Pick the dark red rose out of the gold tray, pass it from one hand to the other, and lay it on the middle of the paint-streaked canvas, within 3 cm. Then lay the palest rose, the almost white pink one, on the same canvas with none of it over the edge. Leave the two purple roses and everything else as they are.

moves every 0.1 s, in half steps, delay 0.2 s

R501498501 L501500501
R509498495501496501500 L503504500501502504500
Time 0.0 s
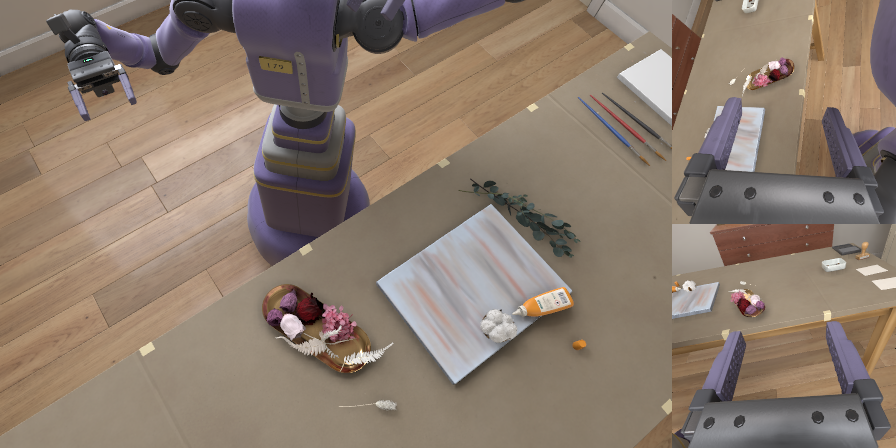C564 R411668383544507411410499455068e411707454 L516625393449550430444542571068e581638432

R519500485501488504500 L503510497503508509500
R532500472503480506500 L506520492505514514500
R545500460504474507500 L510528487509518521500
R555498453504468510500 L512530486509522524500
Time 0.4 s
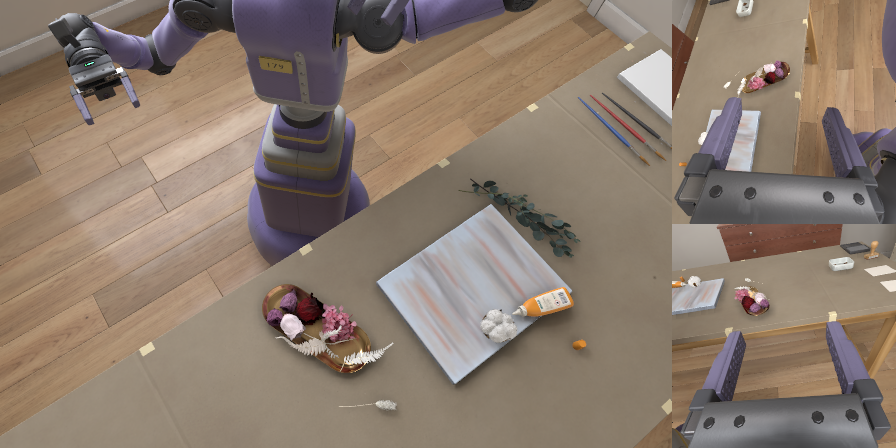C564 R415668380552510415415498448068e407706451 L516628392442548434445537575068e583644426

R558498450504466510500 L509532486509524527500
R556500452507466510500 L509534486511524529500
R555500453507466510500 L510534487511524526500
R553500452505466511500 L512532489511524526500
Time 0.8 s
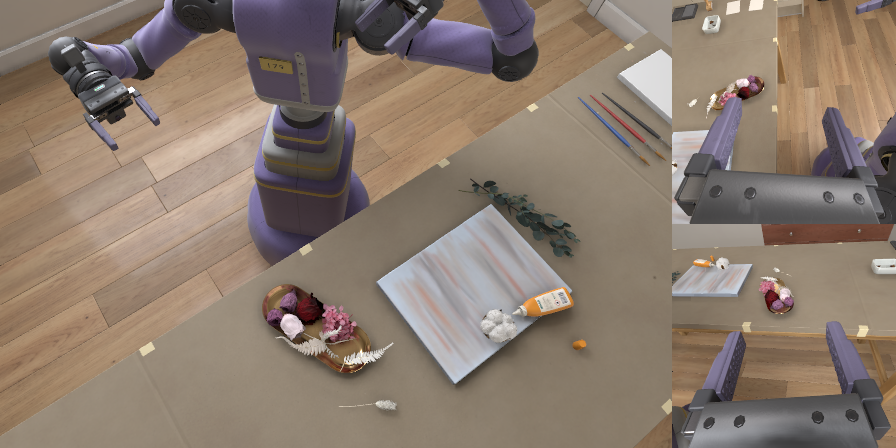C564 R427668368571518431431495428068e399698441 L519635388422538450454520586068e580665402

R553500452504464510500 L512532489511524526500
R553500452505466509500e513476404 L510532487511522526500
R555498453505466509500e528478399 L512532486511524526500e455580505
R553498454504466510500 L513530488509524524500e467572523
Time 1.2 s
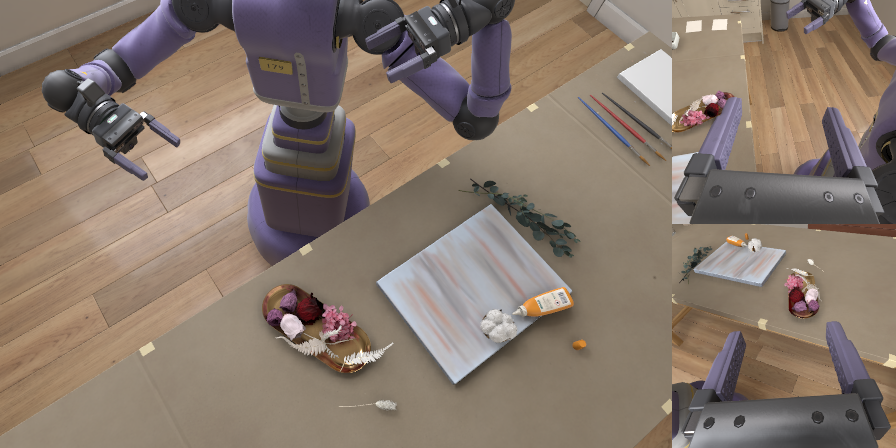C564 R439669356584526453453494412068e397691422 L521642385408523468468504595068e567685391

R550498457504468510500 L513528490509520524500e471560528
R542498465504474510500 L510522493508518520500e477544525
R530498477503482506500 L507516493505512514500e485528520
R517498489500490503500 L503508497503506509500e493514510
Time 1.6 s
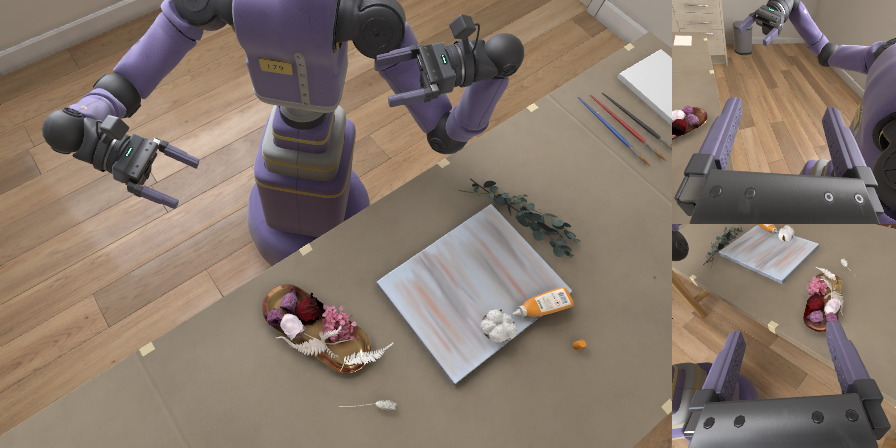C564 R449669346591534476476495403068e405684404 L524649382401507485484493598068e560699397

L500502503
hold
R497498503500500500500
hold
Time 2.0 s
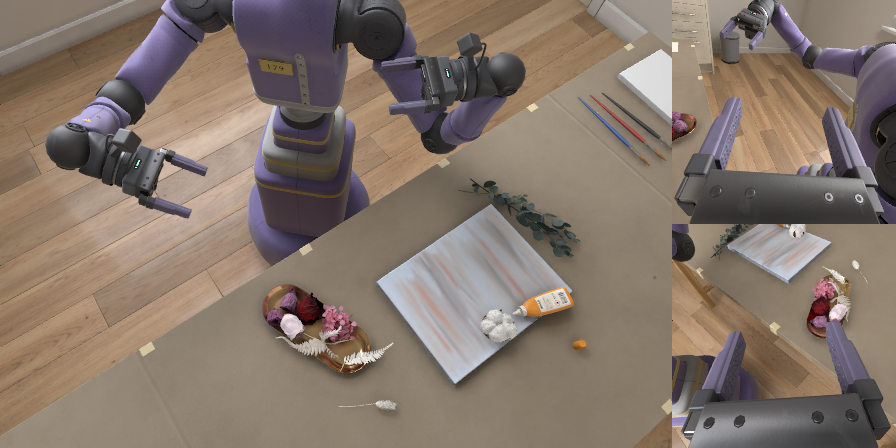C564 R452669344591536480480495402068e407683401 L524650381401503487487491599068e559701398

hold
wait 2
R500498506 L498496504
hold
hold
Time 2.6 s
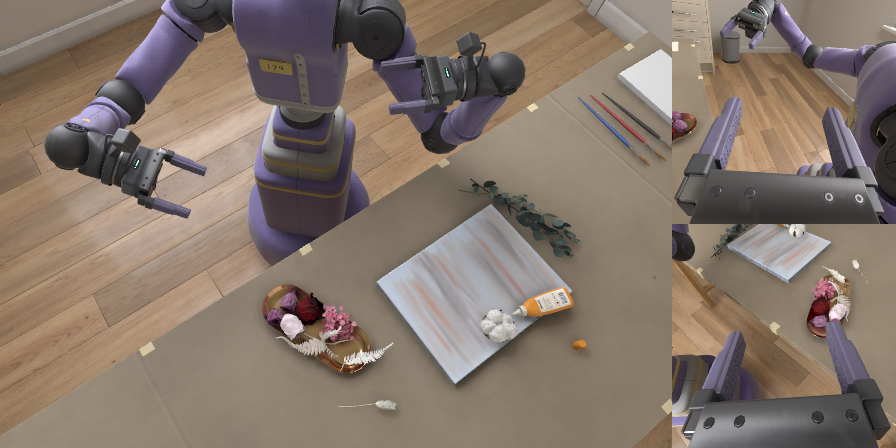C564 R452669344591536480481495402068e407683401 L524650381401504487487491599068e560701398

hold
R499500501 L500498503
R499504501
R500510503e496508498 L498498504e507500493
R498516504e494514497 L498498504e513502488
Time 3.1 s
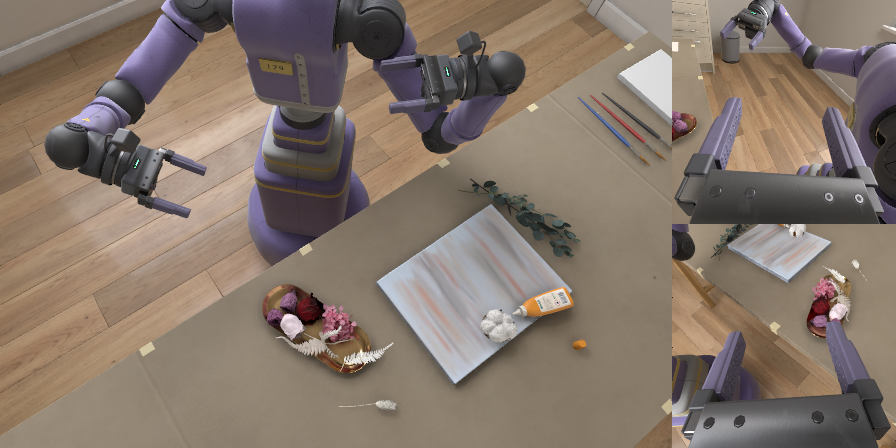C564 R451669344591536480481495402068e407683401 L524650381401504487487491599068e560701398

R498522504e496520496 L500496503500502500500e516502488
R500526503e497524497 Le516502488
R500530503e496528496 Le517504486
R500532503e496532496 Le520504486
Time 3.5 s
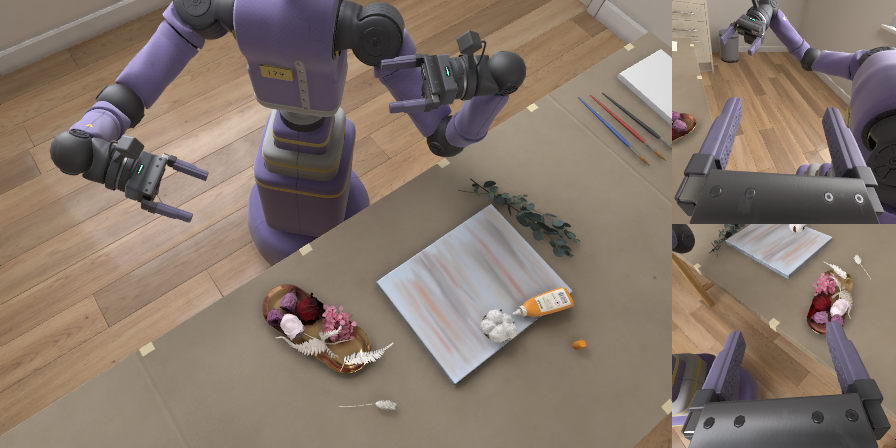C564 R451674344591536480481495402068e405688401 L524649381401504488488491599068e563701396

R500534503e496536493 Le521504488
R500538503e496540493 L498498504e521504488
R497540503e494540494 Le521504491
R498540504e496540496 Le520502492
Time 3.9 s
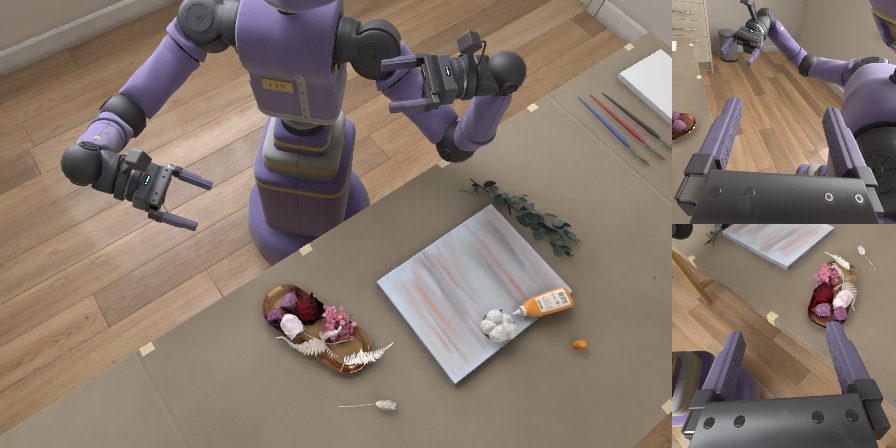C564 R452683344591536480481495402068e403696401 L524649381401504488488491599068e568702393

R500540503501500499500e497540494 Le519502493
R500540503e497540494 Le518502496
R500538503e497540494 Le518502499
R498534504e496538493 Le517502500
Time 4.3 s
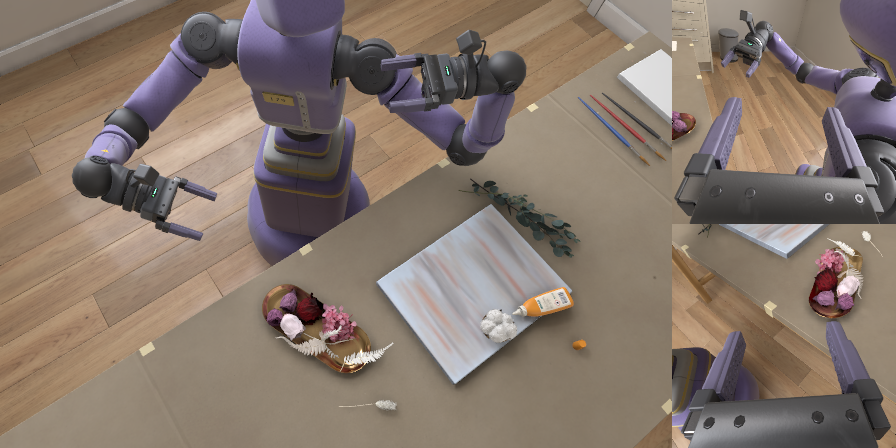C564 R452692344591535480480496402068e402705401 L524649381401504488488491599068e573702392

R498532504e496538493 L500500503e517502503
R500530503e497536491 Le515502507
R500526503e499530493 Le513502507
R498520504e497522494 L498500504e508502506
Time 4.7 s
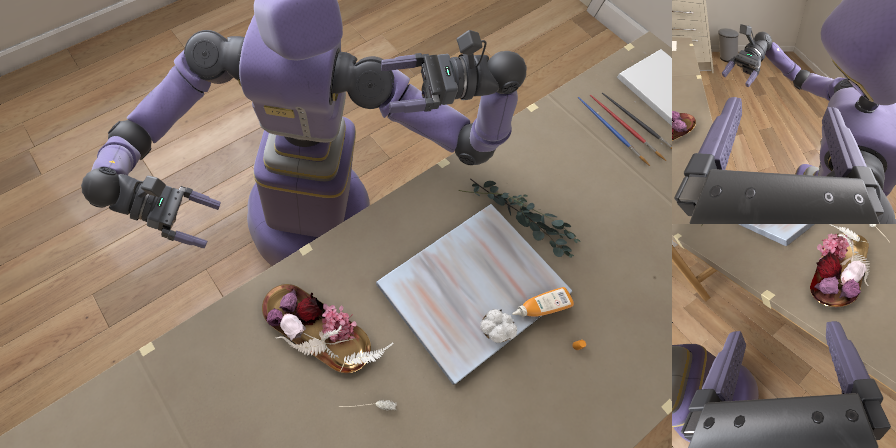C564 R452700344591535480480496402068e400714400 L524649381401504488488491599068e577702393

R498516504e499518496 L497500503500498500500e507502504
R500512503e499512496 Le503502503
R500506503499500501500e500506497
L500500503
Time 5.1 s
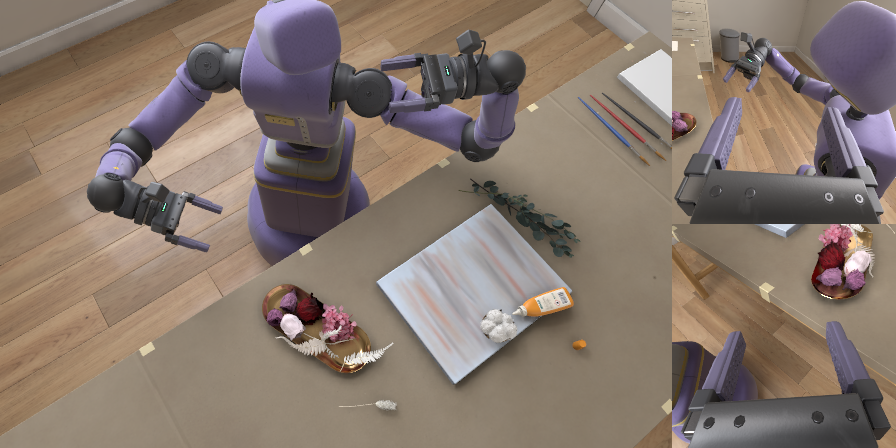C564 R452704345591535480480496402068e399718400 L524649381401504488487491599068e578702395

hold
hold
R511502492500498503485 L492504491503500500488
R527506479498498507500 L482508478504498499500
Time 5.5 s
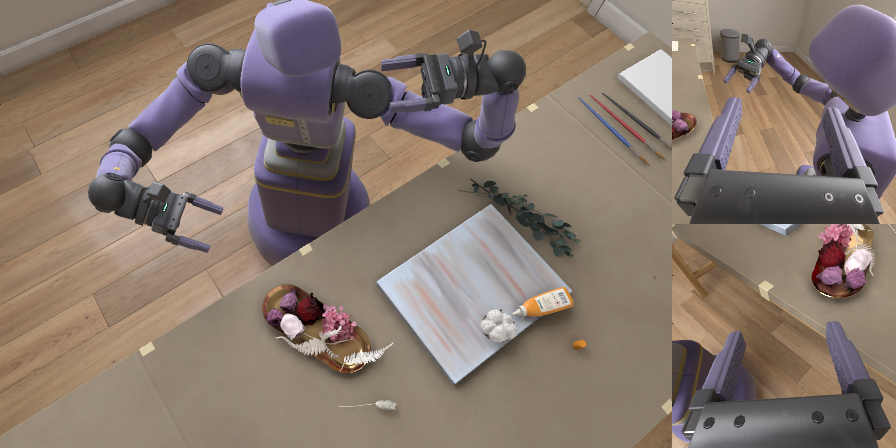C564 R452704345591536480480495402068e399718400 L524649381401504488487491599068e579702395

R543512467497498511500 L474510467504498499500
R555514456498496516500 L468512458507496499500
R562514449498496518500 L461516451509496497500
R566516445495496521500 L457516444510496499500
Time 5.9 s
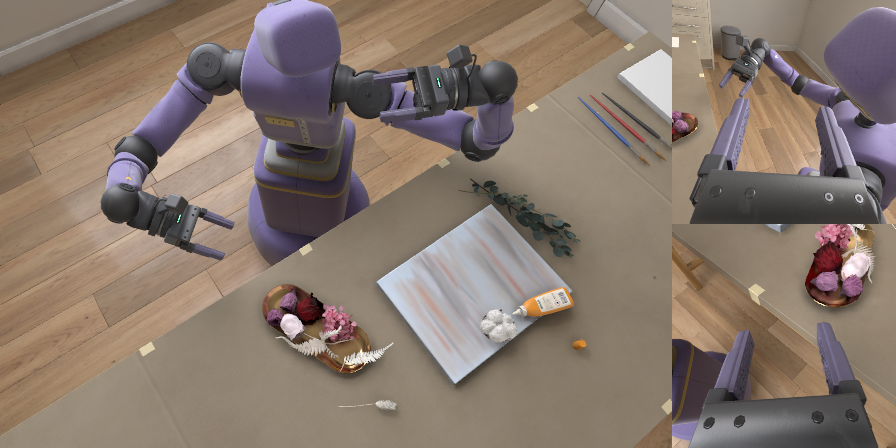C564 R461706337588543482484493402053e406716391 L519652374401506486486487598056e579701395

R569516445495496521500 L457518441510494499500
R568516446497496520500 L459518443511494497500
R560514450497496517500 L463514450509494497500
R553512454495496515500 L465512458507494499500
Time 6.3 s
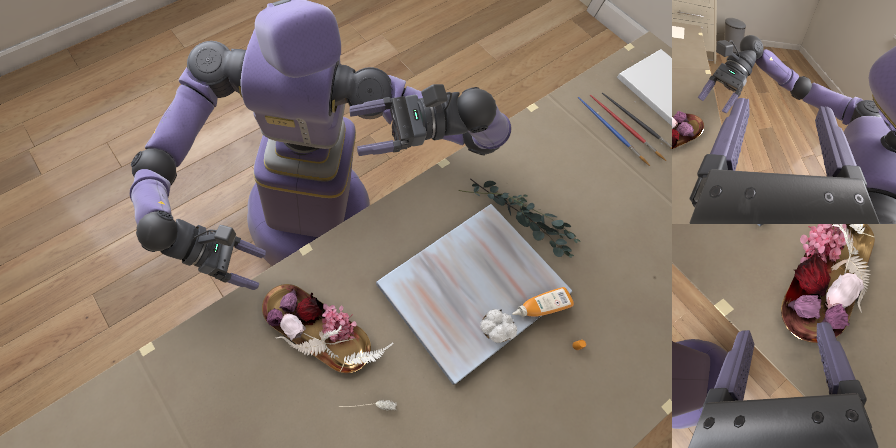C564 R476710324581556485489489401053e421708379 L510656361402509484482479596056e578697393

R540508467495498513500 L474508470507496499500
R526504481497500508500 L482504481
R513502493498500504500 L489502494
hold
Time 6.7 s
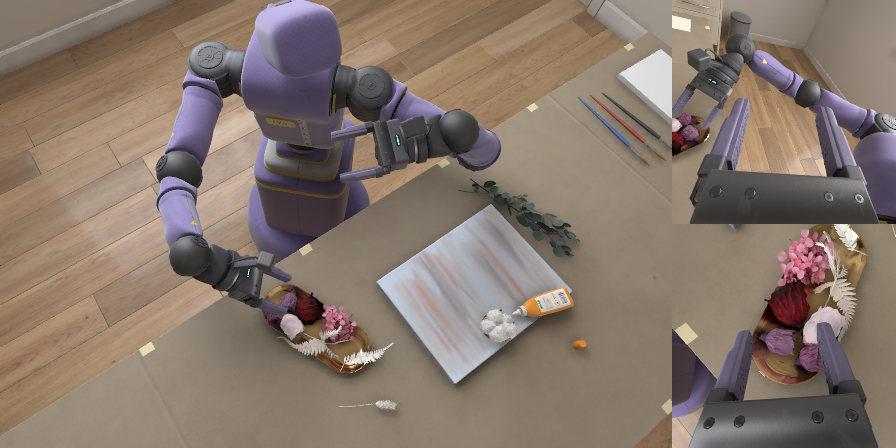C564 R485712316576564486493486401053e434700374 L504658353402511482480475595056e574697386

hold
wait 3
R497500508
hold
hold
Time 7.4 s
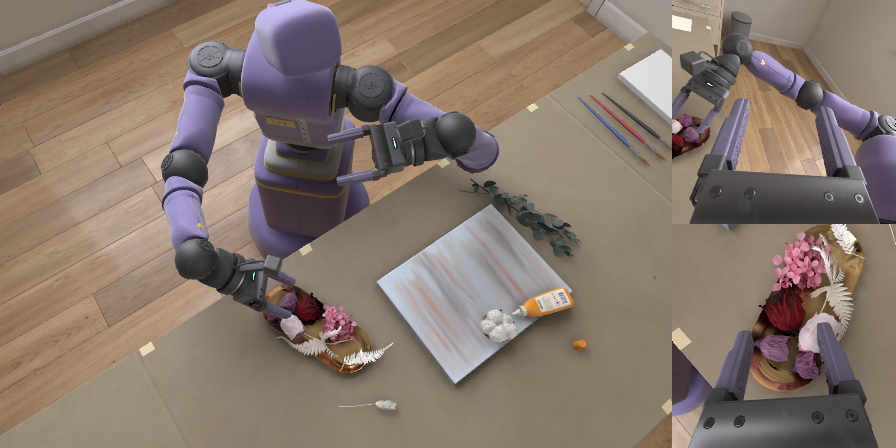C564 R486713315575564485493486401053e435699374 L504658353402511482480475595056e574697386

hold
R513510505
R525520501
R531526498
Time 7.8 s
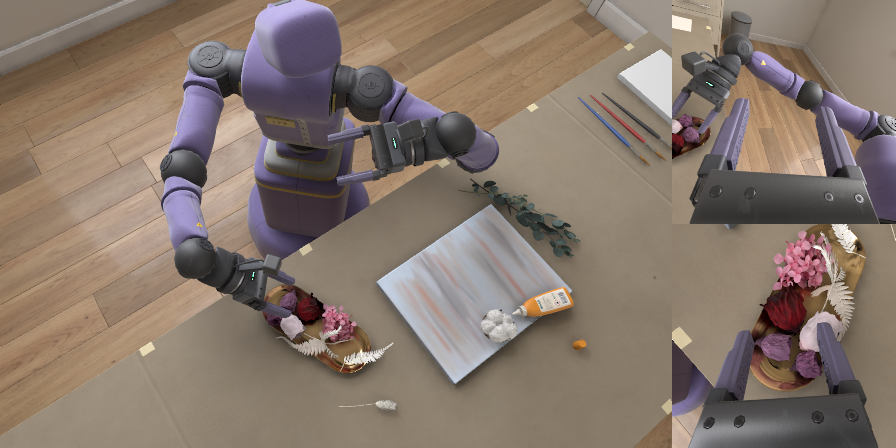C564 R487714315575564485493486401053e435700374 L503658353402511482480475595056e574697386

R533526499
R527522502
R521516502 L497498503
R514512503
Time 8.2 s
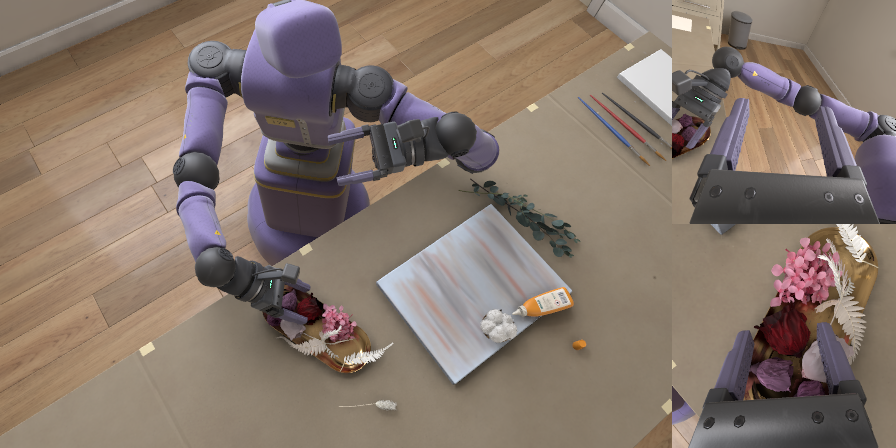C564 R494720314575564486493486401053e442701374 L504658353402511482480475595056e574697386

R508508506
R504504507
hold
hold
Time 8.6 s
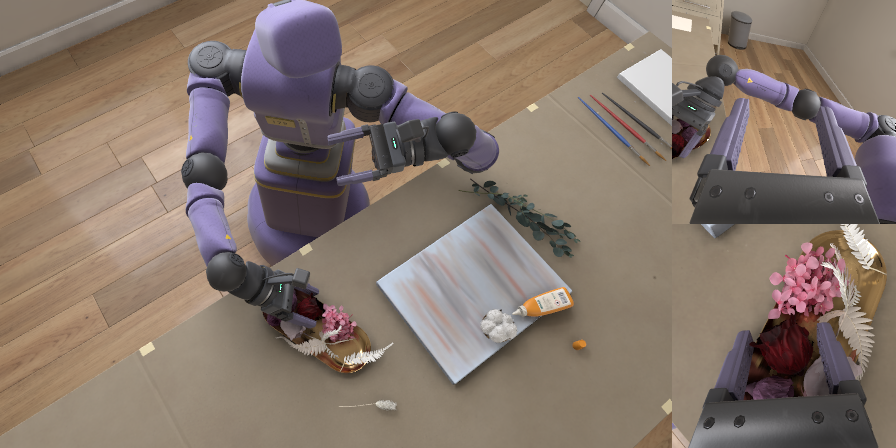C564 R497722313576564485493486401053e444701374 L503658353402511482480475595056e574697385

R496498507500500500497
hold
R498498507
R500498508500500500496
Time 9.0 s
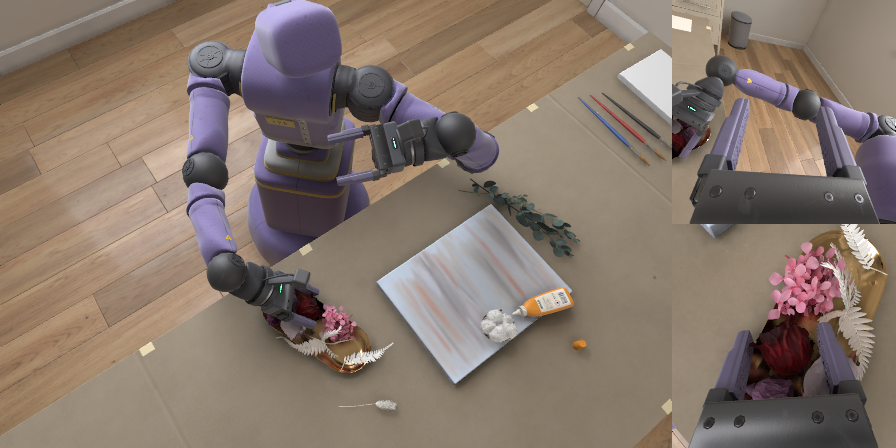C564 R497722313575564486493486401052e445700374 L503658353402511482480475595056e574697385

hold
R497498508500500500497
hold
R498498507500500500497
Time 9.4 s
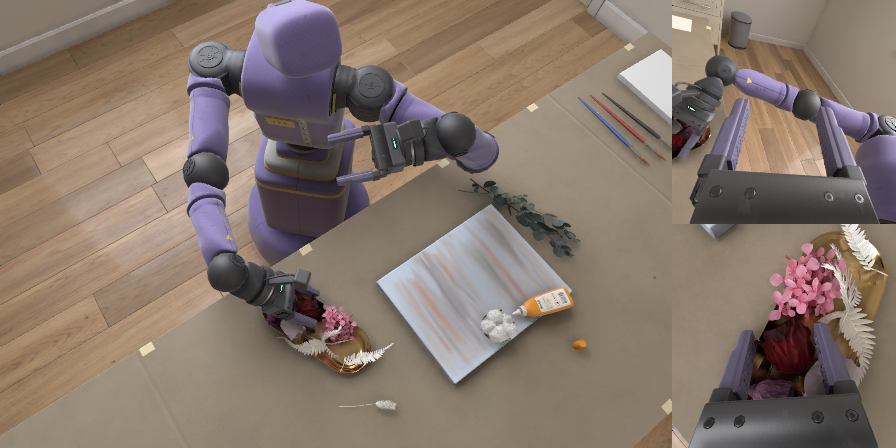C564 R497722313575564486493486401045e445700374 L503658353402511482480475595056e574697385

hold
hold
hold
hold
hold
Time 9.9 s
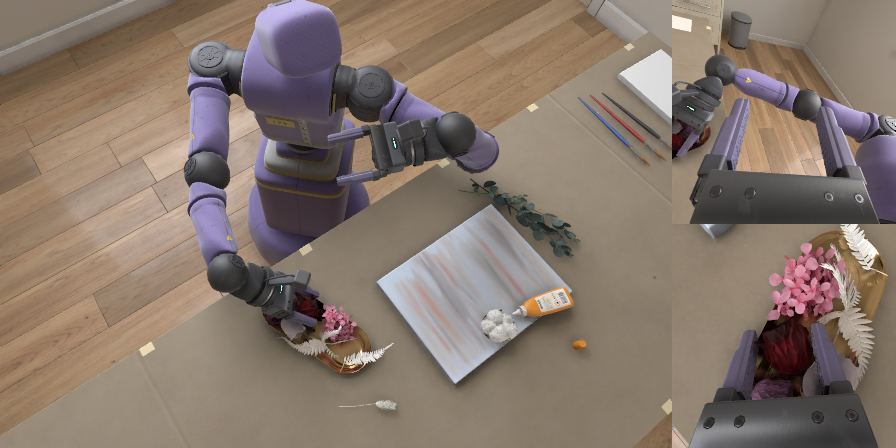C564 R497722313575564486493487401043e445700374 L503658353402511482480475595056e574697386

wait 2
R497498508497500500497
R497498508497500500496
R497500508500500500509
R497498508500500500509
hold
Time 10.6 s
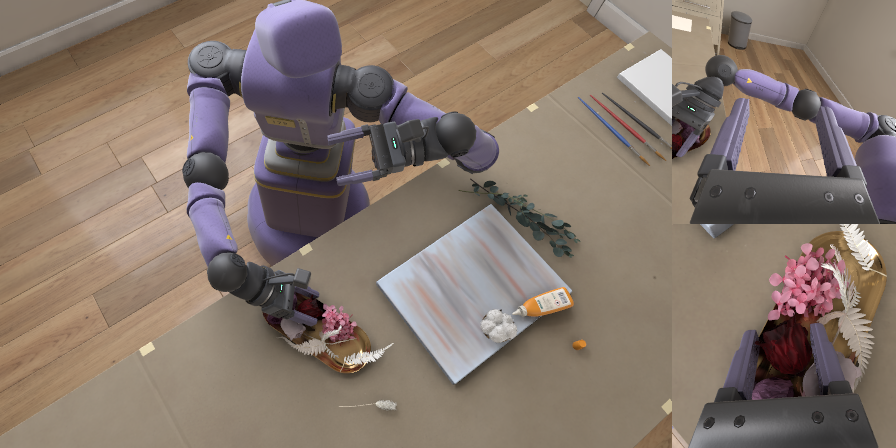C564 R497722313575564485493486401042e445700374 L503658353402511482480475595056e574697385

hold
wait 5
R498498510
hold
hold
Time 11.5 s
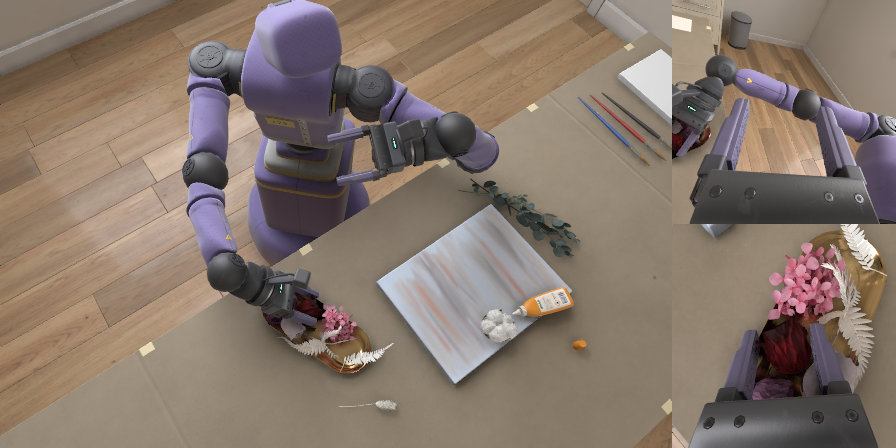C564 R497722313575564485493486401042e444701374 L503658353402511482480475595056e574697386

hold
R498488510 L494502497506496497500
R500474511 L489504488513494496500
R501456516 L483506483520492495500
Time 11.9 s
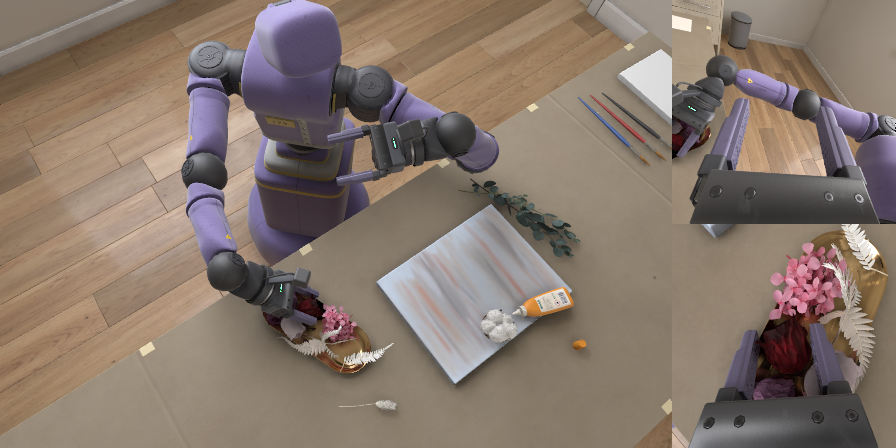C564 R497721313575564485493486401042e444700374 L503658352403512481478473594056e574697385

R501442518 L479508478526488495500
R494430523499498493500 L476510475530486494500
R484424527496494487500 L475512474531486492500
R470428526492490480500 L474512473531486492500
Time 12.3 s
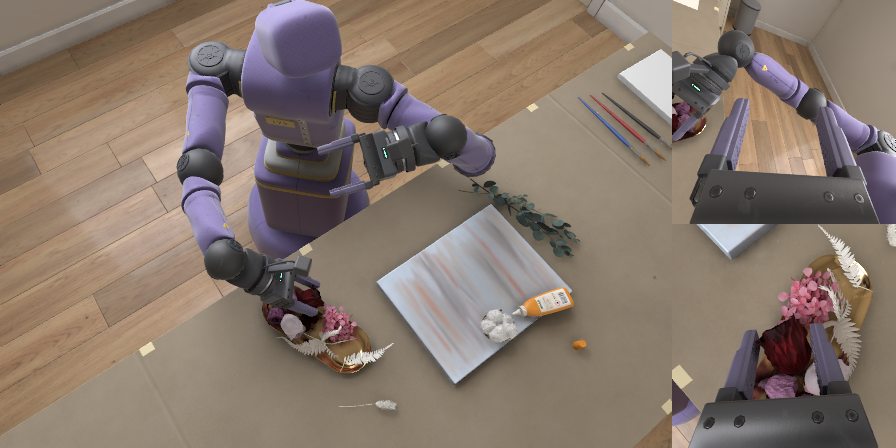C564 R497709316576563485493485401042e441696374 L499661347405520476470457585056e570694381

R460434525489488474500 L475510474531486492500
R457438525489486471500 L475510474530486494500
R456440526488484470500 L477512473530486494500
R456440526488484470500 L478512474531486492500
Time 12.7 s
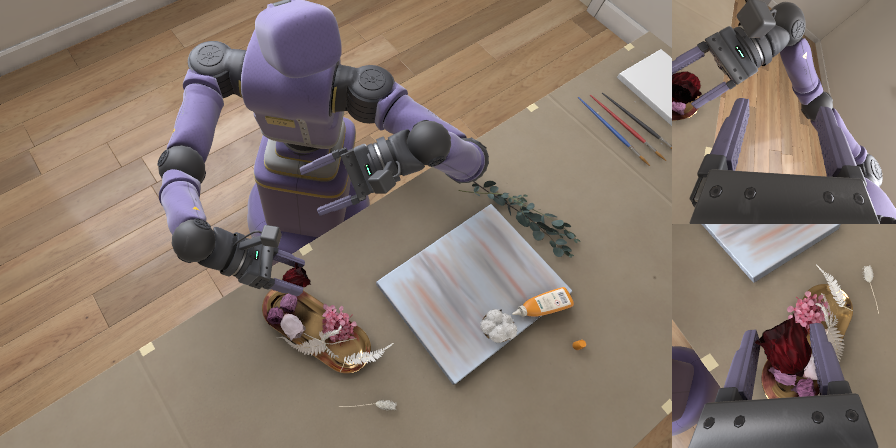C564 R489694320587548488499479402042e433696375 L493663340409532473459440569056e565691375

R456440526489486471500 L476510475531486492500
R460444525489488474500 L475510477530484494500
R463450522491488476500 L476510475530484494500
R471462519493490481500 L478510477528488492500
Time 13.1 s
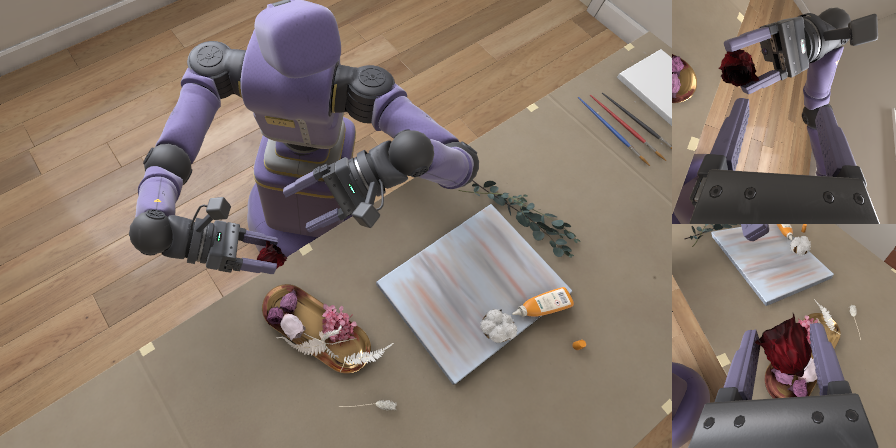C564 R479681325596527495503470405042e427696376 L488666334414544473449428547056e558687371

R481474515495494489500 L478510480527490493500
R490486510 L483506486518490496500
L490504493511492497500
L496502498
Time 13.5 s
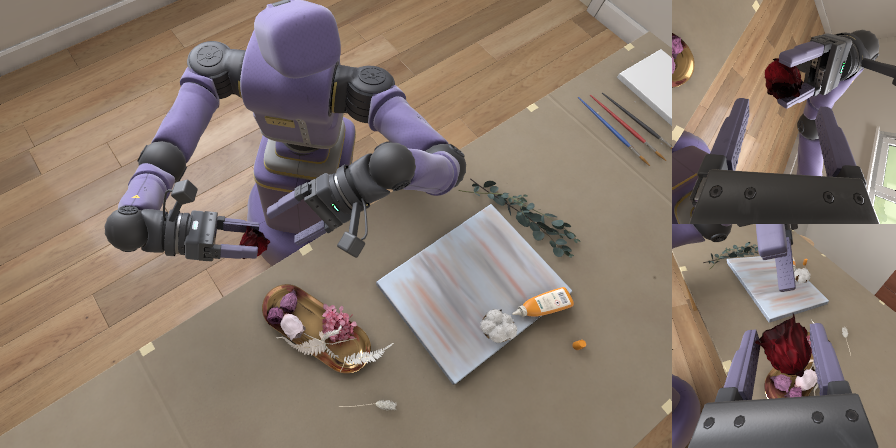C564 R475675327598518499505466406042e426695376 L484669328419553475442424528056e552683367

L499498501501500499500
hold
hold
L483508500
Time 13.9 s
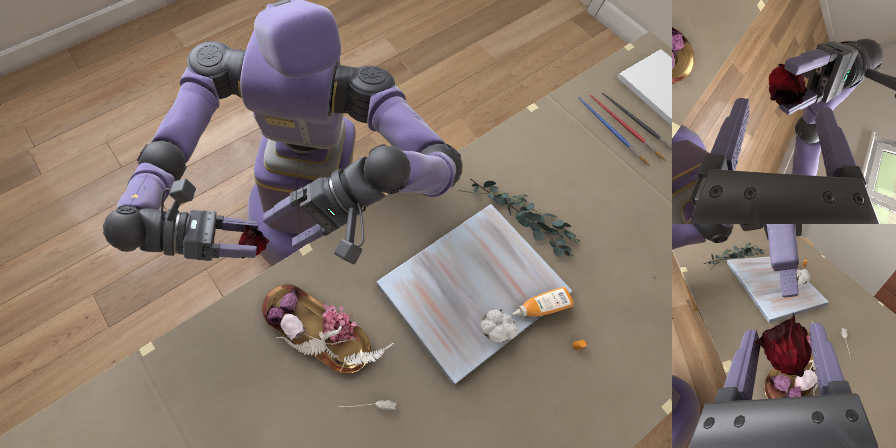C564 R475675327598518499505466406042e426695376 L483669328420554476441423525056e551682367

L469518494
L462522492
L462522492
L468518495
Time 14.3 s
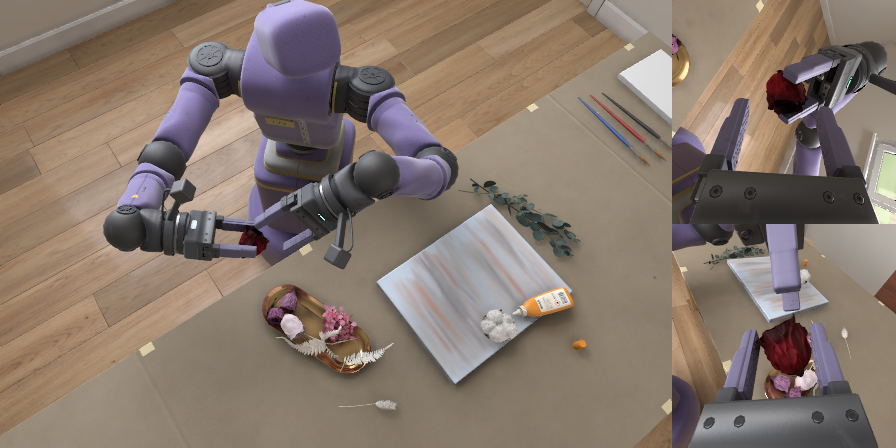C564 R475675327598518499505466406042e426695376 L478672326420554476441423525056e548683365

L473514498
L480510500
L487506498
L494502500
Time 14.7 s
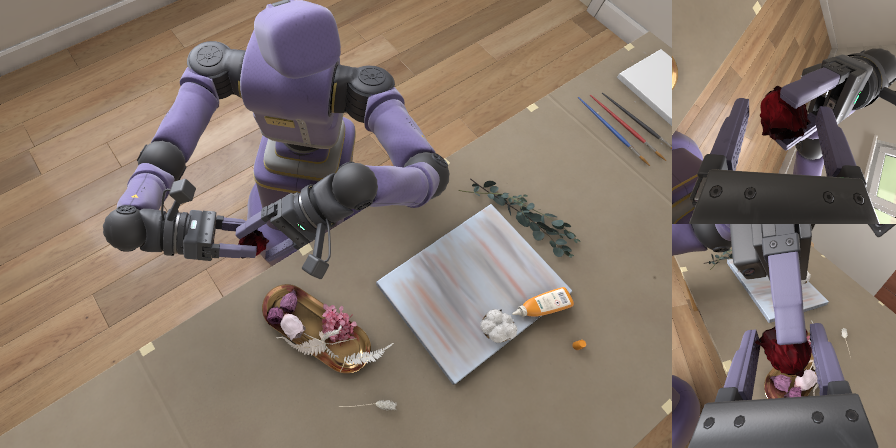C564 R475675327598518499505466406042e426695376 L472676325420554476441423525056e545685364

hold
L500500506500500500497
L498498504500500500496
L500498503
hold
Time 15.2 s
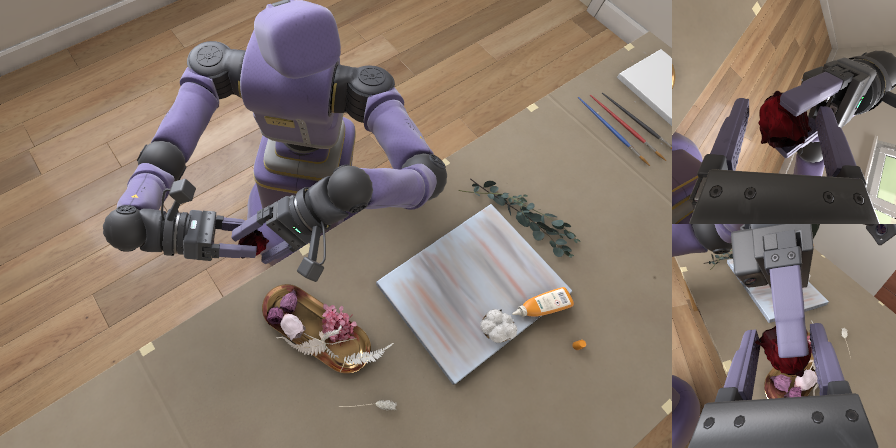C564 R475675327598518499505466406042e426695376 L471676325420554476441423525056e544685364

L500498503500500500497
hold
L498500504500500500497
hold
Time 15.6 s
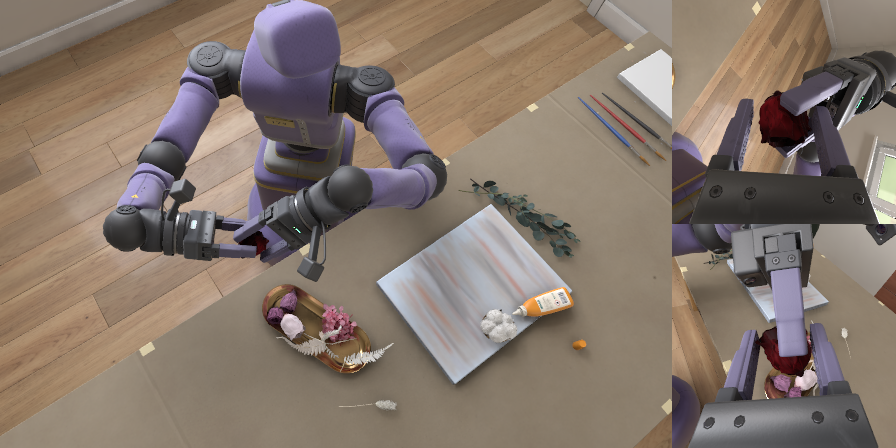C564 R475675327598518499505466406042e426695376 L471676324420554476441423525049e544685364

L500500503500500500497
R500498506499500499509 L500498503
L500498503499500501497
hold
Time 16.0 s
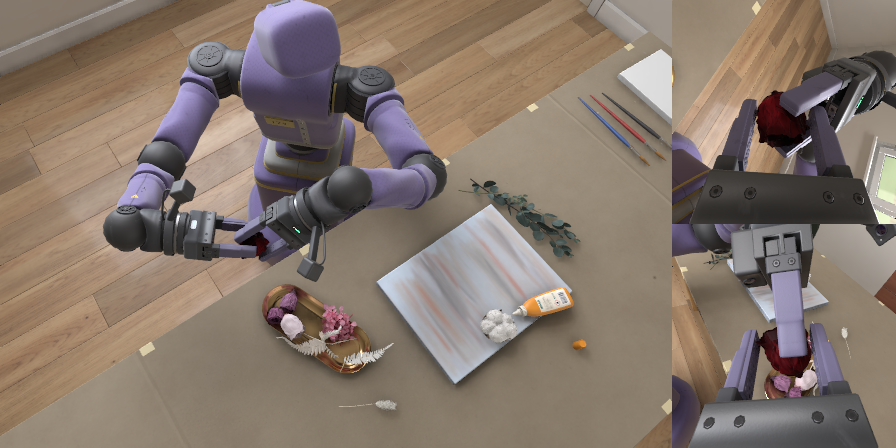C564 R475675327598518499505465406042e426695376 L471676325420554476441423525044e544685364

hold
R500500506
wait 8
R500500506500500500515
hold
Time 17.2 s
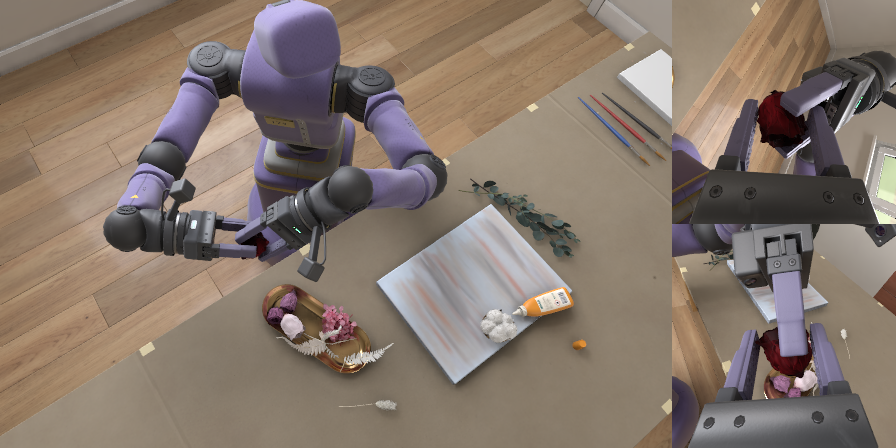C564 R475675327598517499505465406042e426695376 L471676324419554476441423525042e544685364

hold
hold
R490496507 L500498503500500500497
R470494506 L500498503500500500496
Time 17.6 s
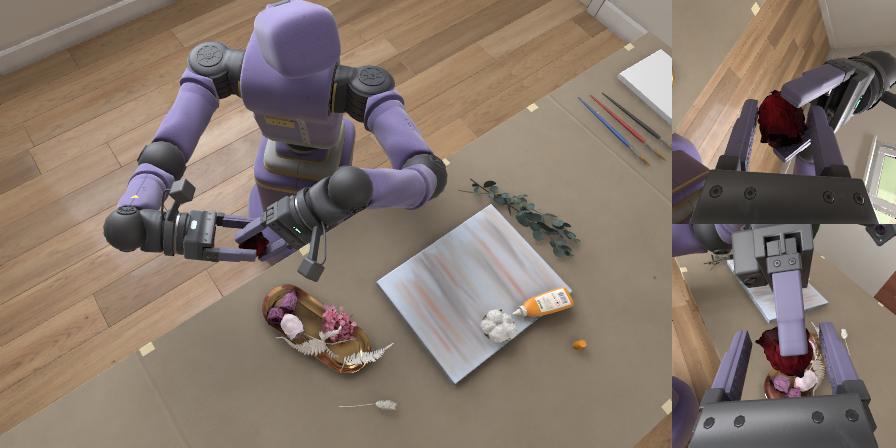C564 R475675327598517499505465406057e426695376 L471676324419554476441423525042e544685364

R449492507 L508502503500496497509
R432490510 L525508503500492492500
R435492516 L547514502502486487497
R454502525 L568522501502478482500
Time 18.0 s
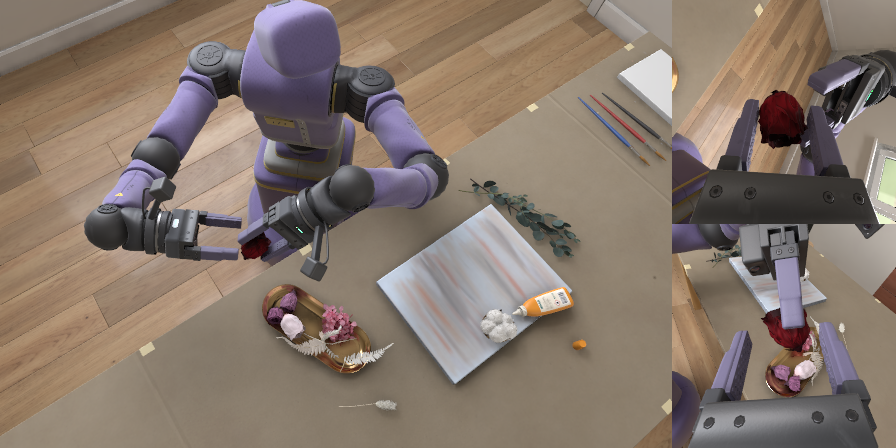C564 R464673327598517499505465406057e422692378 L474677324422556474438425523041e546685364

R475506524501500501500 L581526500503474477500
L586526500503474477496
L589526500502472476509
L589528500503472475509
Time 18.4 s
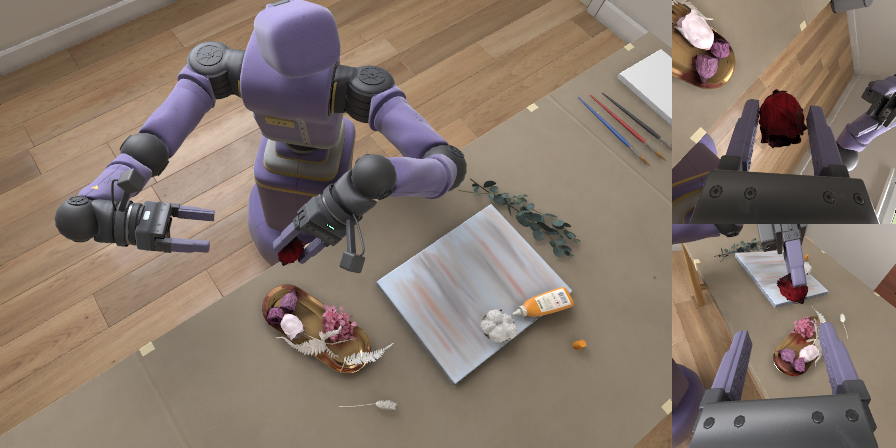C564 R457674330598518499505466406057e418693380 L491683324437567462425435509039e556685370

L589528500503472475509
L589528500503472475500
L590526502503472475500e525500523
L590526502503472475500e525500526
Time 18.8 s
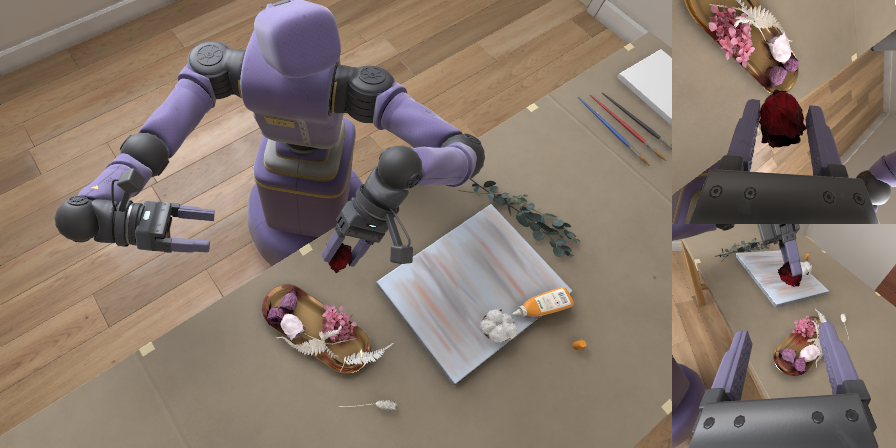C564 R457674330598518499505466406057e418693380 L511689323460578452414450491039e564686376

L590524502503472475500
L590524502503472475500
L590524505503472475500
L590526505503472475500
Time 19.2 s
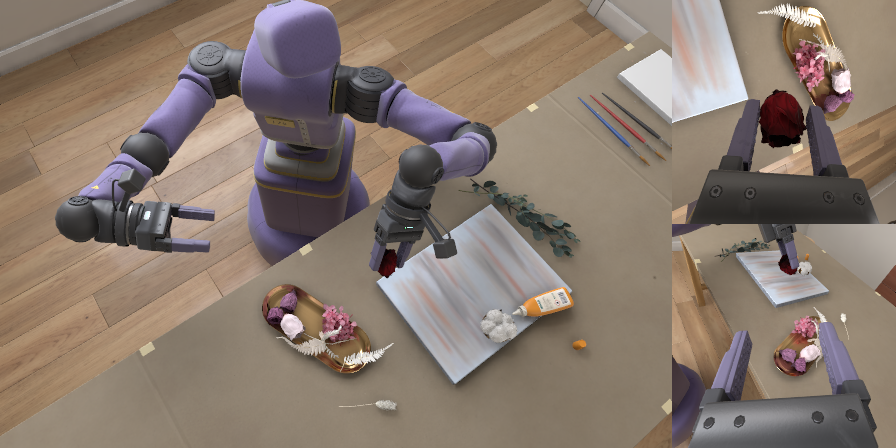C564 R457674330598518499505466406057e418693379 L531695323486584448410467471039e570686382

L590524505503470475500
L590524505503470475500
L590524505502472476500
L590522505502472476500
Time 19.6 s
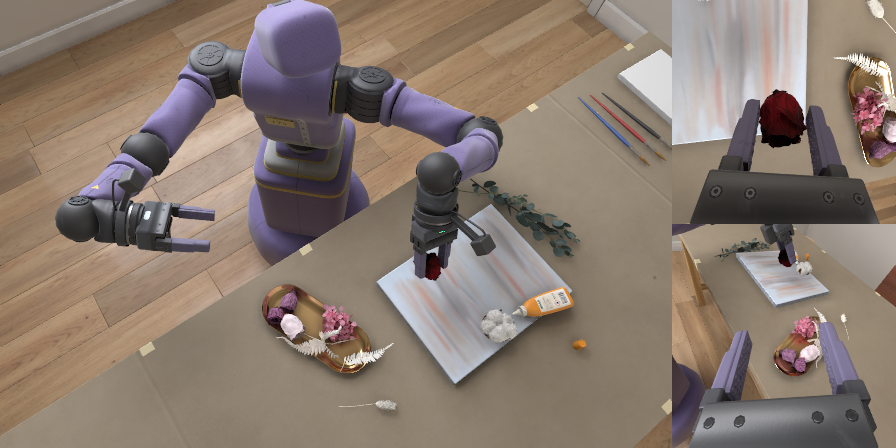C564 R458674330598518499505466406057e418693379 L552701323513585450414484451039e574689387

L583526506502474476500
L571532504502478479500
L554538504503484483500
L531540503502490490500
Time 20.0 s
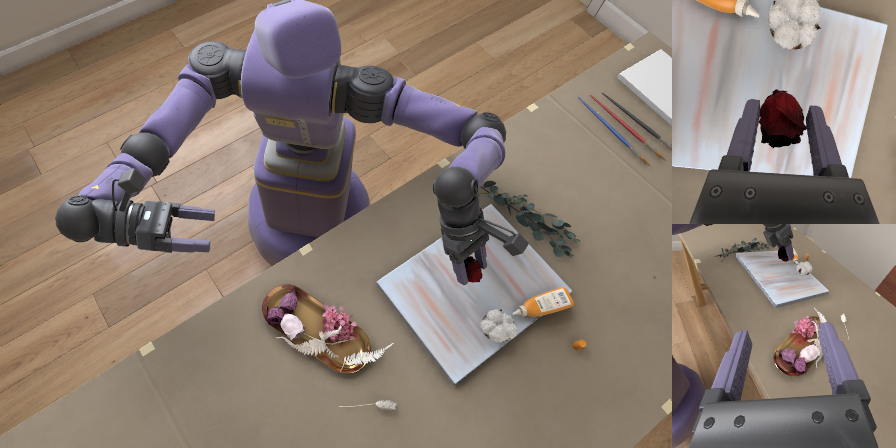C564 R458674330598518499505466406057e418693380 L570707324536582456424498435039e577691391

L514540503500494494500
L506536503
L503528503
L499518501
